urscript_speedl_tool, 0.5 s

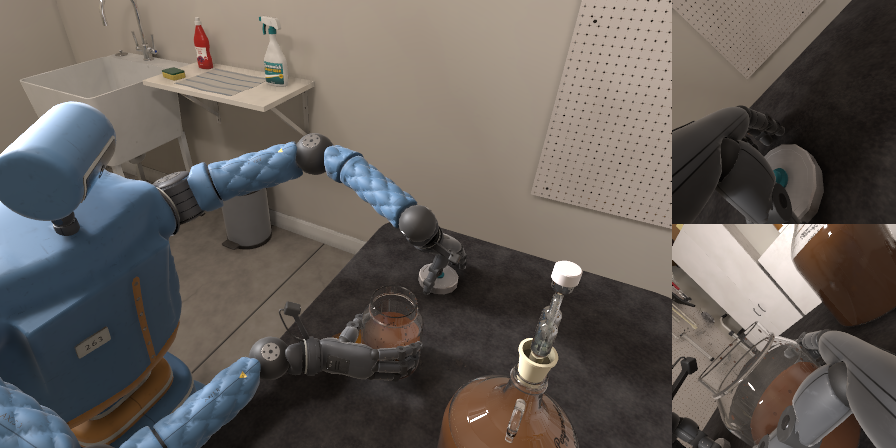R 83 646 574, 68 17 72, 73 0 -69, 96, tips 17 -7 123, 30 113 118, 6 111 122, -18 111 119. L 234 699 787, 0 100 1, -70 0 -71, 96, tips 18 17 119, 30 -111 121, 6 -111 122, -18 -111 119. Camera 722, -1 57 82, 100 2 0

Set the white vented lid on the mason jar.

speedl(in_tool([0.000, 0.000, 0.000, 0.00, 0.00, 0.00]), a=5) # right
rq_move(20) # right
set_thumb([0.000, 0.001, 0.002]) # right
set_index([0.000, 0.000, 0.000]) # right
set_middle([-0.002, -0.002, 0.000]) # right
set_ring([0.000, -0.002, 0.000]) # right
speedl(in_tool([0.002, 0.000, 0.005, 0.00, 0.00, 0.00]), a=5) # left
rq_move(0) # left
set_thumb([-0.002, -0.008, 0.004]) # left
set_index([-0.003, 0.014, 0.006]) # left
set_middle([0.000, 0.012, 0.004]) # left
set_ring([0.001, 0.012, 0.005]) # left
